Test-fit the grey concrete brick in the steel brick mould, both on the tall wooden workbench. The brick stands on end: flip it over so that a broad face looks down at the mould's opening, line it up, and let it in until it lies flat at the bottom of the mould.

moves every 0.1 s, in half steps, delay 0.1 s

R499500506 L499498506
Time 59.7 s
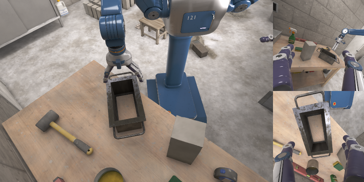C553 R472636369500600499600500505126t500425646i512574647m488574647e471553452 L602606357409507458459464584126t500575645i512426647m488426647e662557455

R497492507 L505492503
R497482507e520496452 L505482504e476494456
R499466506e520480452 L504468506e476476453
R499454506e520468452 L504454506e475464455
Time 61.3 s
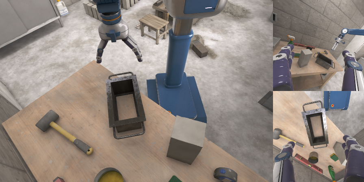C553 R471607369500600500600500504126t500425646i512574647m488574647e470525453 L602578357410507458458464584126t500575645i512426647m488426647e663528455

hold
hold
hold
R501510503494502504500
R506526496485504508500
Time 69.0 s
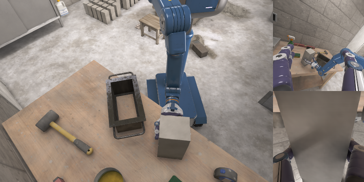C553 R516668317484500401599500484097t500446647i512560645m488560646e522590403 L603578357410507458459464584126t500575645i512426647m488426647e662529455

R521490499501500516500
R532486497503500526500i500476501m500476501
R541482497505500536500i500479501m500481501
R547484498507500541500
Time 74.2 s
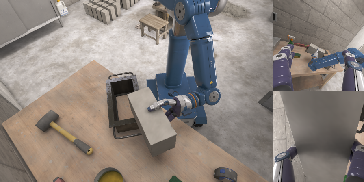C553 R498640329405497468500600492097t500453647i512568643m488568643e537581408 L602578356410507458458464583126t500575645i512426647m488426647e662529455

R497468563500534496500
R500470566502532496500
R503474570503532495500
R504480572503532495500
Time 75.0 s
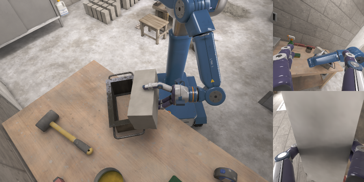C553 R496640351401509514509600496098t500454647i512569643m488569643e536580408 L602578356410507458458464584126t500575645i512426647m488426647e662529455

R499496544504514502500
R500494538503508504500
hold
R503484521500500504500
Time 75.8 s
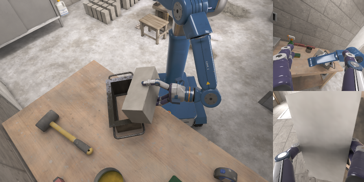C553 R495642357404511524510599497099t500455647i512570643m488571643e535581407 L602578356410507458458464583126t500575645i512426647m488426647e662529455

R502484523499498506500
R504488535495494506500
R504494539493494506500
R502496529494498499500
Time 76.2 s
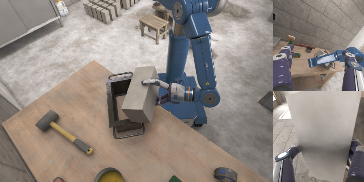C553 R495644359403509523509600496099t500455647i512570643m488571643e537579408 L602578356410507458458464583126t500575645i512426647m488426647e662529455

R497492516493500490500
R490486511492498483500
R485480513491496476500
R482478516489496471500
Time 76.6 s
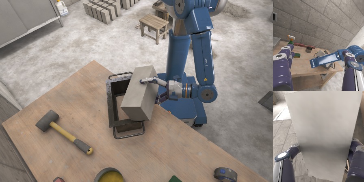C553 R493645361404520521518598491099t500454647i512570643m488570643e536571409 L602578356410507458458464584126t500575645i512426647m488426647e662529455

R481480518491492467500
R479486521491488467500
R480486524493486468500
R480486524496486467500
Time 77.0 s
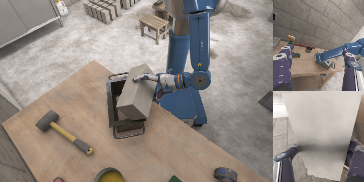C553 R488644363411543514542590487099t500451647i512566644m488567644e534554415 L602578356409507458459464584126t500575645i512426647m488426647e662529455

R478486523496484467500
R477488520497484468500
R477490520498484466500
R475490519500484467500
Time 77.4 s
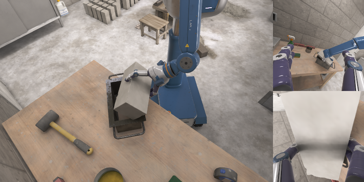C553 R483644365423564503563577489099t500449647i512565645m488565645e526541421 L602578357409507458459464584126t500575645i512426647m488426647e662529455

R475492519503482466500
R474494517504482467500
R475496515504482469500i500470501m500471501
R474498514504482469500
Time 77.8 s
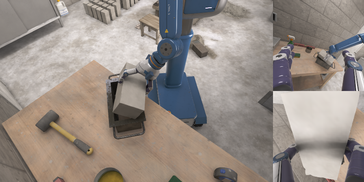C553 R478645367442582495582558496099t500447647i512563645m488562645e508532427 L602578357409507458459464584126t500575645i512426647m488426647e662529455

R473500511505482469500i500472501m500473501
R471502511507480470500
R473502511507482475500
R477502511507486481500
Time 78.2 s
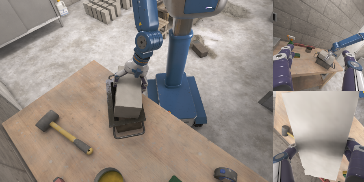C553 R473647367466594492594535506099t500446646i512562645m488562645e484531433 L602578357409507458459464584126t500575645i512426647m488426647e662529455

R486498511506490492500
hold
Ri500474502m500475502
hold
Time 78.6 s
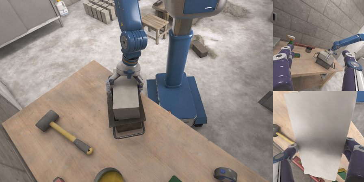C553 R471648367476597492596525510100t500444646i512562645m488561645e478533434 L602578357410507458458464584126t500575645i512426647m488426647e662529455

hold
R497494507504494502500
R496496503504490497500
R501496503501488498500
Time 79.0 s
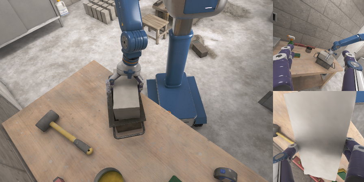C553 R471648366478597493597523511100t500444646i512562646m488561645e476534434 L602578357410507458458464584126t500575645i512426647m488426647e662529455

R505494504501488503500
R506494507503486504500
R507494510502486505500
hold
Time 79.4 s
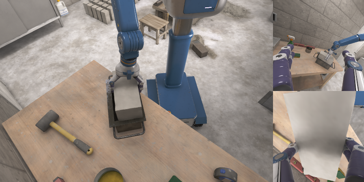C553 R472649366482598492597519518100t500443646i512561646m488560646e475534434 L602578357410507458458464584126t500575645i512426647m488426647e662529455

Ri500477501m500478501
hold
hold
R500488509498500504500
hold
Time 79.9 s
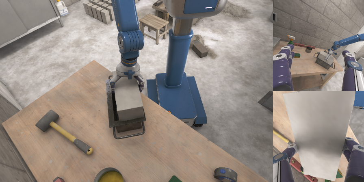C553 R473649366483598491596519520100t500443646i512560646m488559646e475534435 L602578357410507458458464584126t500575645i512426647m488426647e662529455

hold
hold
R502486510498500504500
hold
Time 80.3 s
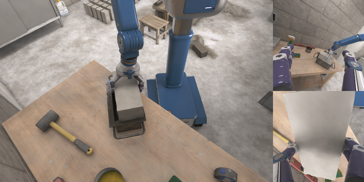C553 R473649366483598491596518519100t500443646i512560646m488559646e475534435 L602578357410507458458464584126t500575645i512426647m488426647e662529455

hold
hold
R499496511501502503500t500517501i500484501m500485501
Rt500505501i500495501m500496501
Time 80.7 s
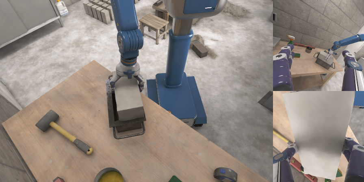C553 R473649366484598491597518519100t500443646i512560646m488559646e475534435 L602578357410507458458464584126t500575645i512426647m488426647e662529455

Rt500499500i500501500m500501500
R499496511499500502500t500497500i500504500m500504500
Rt500496500i500505500m500506500
Rt500495500
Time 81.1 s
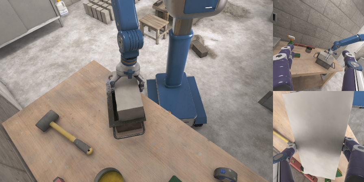C553 R473648366484598490596518519109t500438646i512564646m488563646e474534435 L602578357410507458458464584126t500575645i512426647m488426647e662529455

Rt500495499i500501500m500502500
Rt500497500
R496502505503500499500t500509500i500491501m500491501
R496512498505502489500t500514500i500486500m500486500
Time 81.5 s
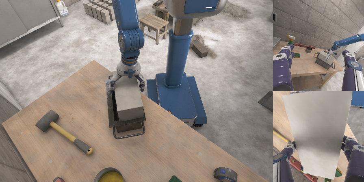C553 R473648366484598491596518520111t500435646i512563646m488564646e475534435 L602578357410507458458464584126t500575645i512426647m488426647e662529455

R496520494506508478500t500511500
R495516496503508484500t500499501i500500501m500500501
Rt500510503i500494502m500495502
Rt500520502i500485502m500486502
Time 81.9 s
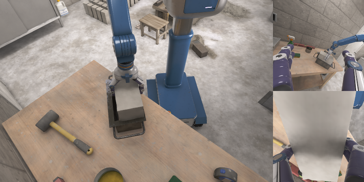C553 R474651364493600494598508517103t500439646i512559647m488559647e472538433 L602578357410507458458464584126t500575645i512426647m488426647e662529455

Rt500526501i500481501m500481501
Rt500525500i500478500m500478500
Rt500525500i500477501
Rm500477501
hold
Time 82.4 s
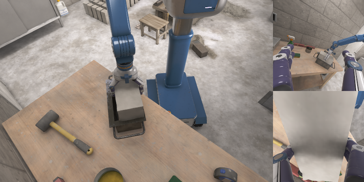C553 R473651364494600494598507517098t500443646i512558647m488558647e472538433 L602578357410507458458464584126t500575645i512426647m488426647e662529455

hold
R496494509
R490490511501502503500
R482488514
R471488520499502502500
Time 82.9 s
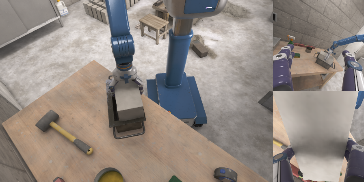C553 R473651364495600495598506517098t500445646i512559647m488560647e470538434 L603578356410507458459464584126t500575645i512426647m488426647e662529455

R454490527501502498500t500521500i500474500m500474500
R445494532501502494500
R458496524
R478498514
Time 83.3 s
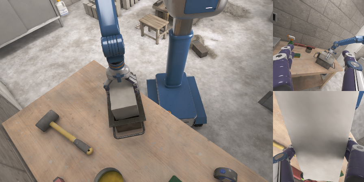C553 R465653367500600496599501516097t500445646i512559647m488559647e460542438 L602578357409507458458464584126t500575645i512426647m488426647e662529455

R498510508498502508500t500523500i500477501m500477501
R508526506498502508500t500520498i500479499m500480499
R506540507t500486499i500511499m500511499
R496532505t500480499i500515499m500515499
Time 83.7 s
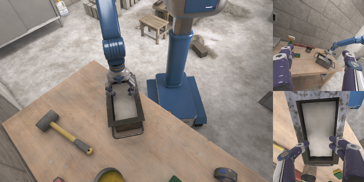C553 R467658366496600495599505515055t500465646i512537647m488537647e463543434 L603578358410506458459464584126t500575645i512426647m488426647e662529455

R492518507t500480500i500516500m500516500
hold
Rt500497500
hold
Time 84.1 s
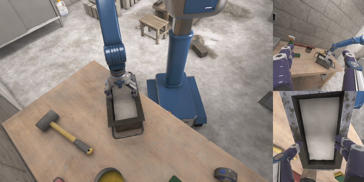C553 R466660366496600495599505515089t500446646i512552647m488553647e463545433 L602578357410507458458464584126t500575645i512426647m488426647e662529455

hold
Rt500498500i500502500m500502500
R494498508
hold
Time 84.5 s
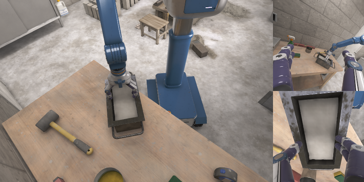C553 R466660366496600494599505515092t500445646i512553647m488554647e463544433 L602578357410507458458464584126t500575645i512426647m488426647e662529455

hold
hold
hold
hold
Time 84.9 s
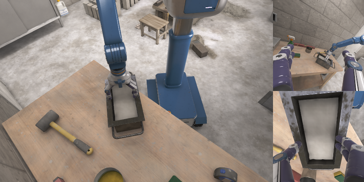C553 R467660366496600494599505515093t500444646i512554647m488554647e463544433 L603578357410507458458464584126t500575645i512426647m488426647e662529455

hold
hold
hold
R496496514
hold
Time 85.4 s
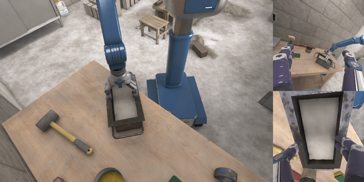C553 R466660366496600494599505515093t500444646i512554647m488554647e463544433 L602578357410507458458464584126t500575645i512426647m488426647e662529455

R495496511
hold
hold
R495474511t500488500i500512500m500512500
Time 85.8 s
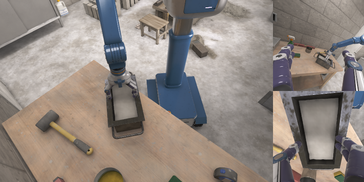C553 R466660366496600494599505515093t500444646i512554647m488554647e463544433 L602578357410507458458464584126t500575645i512426647m488426647e662529455

R497446512499500502500t500483500i500517500m500516500
R500418520492500503500m500514500
R503404530486500507500t500493500i500510499m500510499
R507402547483502508500t500496500
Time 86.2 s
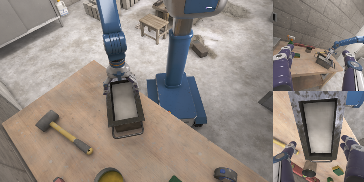C553 R467645367494599488598508516126t500428646i512571647m488571647e460538444 L602578357409507458459464584126t500575645i512426647m488426647e662529455

R511412561483502508500
R513430566484500506500
R514448564489500506500
R508474544497502505500
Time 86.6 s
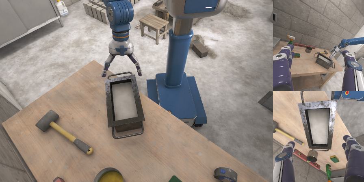C553 R471630377489596475598514514126t500425646i512574646m488574646e450536464 L602578357409507458459464584126t500575645i512426647m488426647e662529455

hold
hold
hold
hold
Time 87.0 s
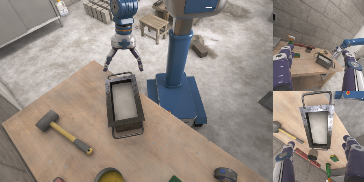C553 R472629378488596476598516514126t500425646i512574646m488574646e451535465 L603578357410507458458464584126t500575645i512426647m488426647e662529455

hold
hold
R492500516
R492500516504502502500
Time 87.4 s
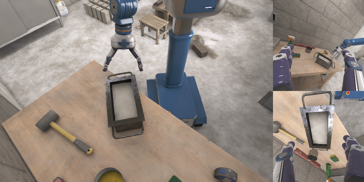C553 R471629379488596476598516514126t500425646i512574646m488574646e451535465 L602578357410507458458464584126t500575645i512426647m488426647e662529455

hold
hold
R494500513501500498500
hold
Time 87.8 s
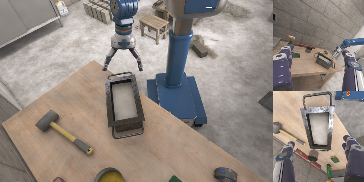C553 R471629379487597477598516514126t500425646i512574646m488574646e451535465 L602578357410507458458464584126t500575645i512426647m488426647e662529455

R494498513
hold
hold
hold
hold
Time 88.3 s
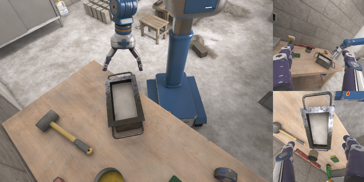C553 R471629379487597477598516514126t500425646i512574646m488574646e451535465 L602578357410507458458464584126t500575645i512426647m488426647e662529455

R494500513
hold
hold
hold
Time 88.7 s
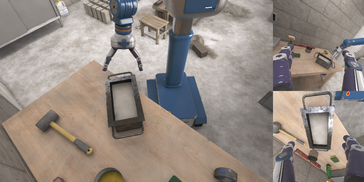C553 R471629379487597477598516514126t500425646i512574646m488574646e451535465 L602578357410507458458464584126t500575645i512426647m488426647e662529455

hold
hold
hold
hold
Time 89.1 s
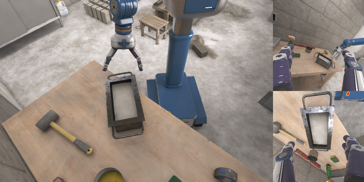C553 R471629379487597477598516514126t500425646i512574646m488574646e451535465 L602578357410507458458464584126t500575645i512426647m488426647e662529455

done
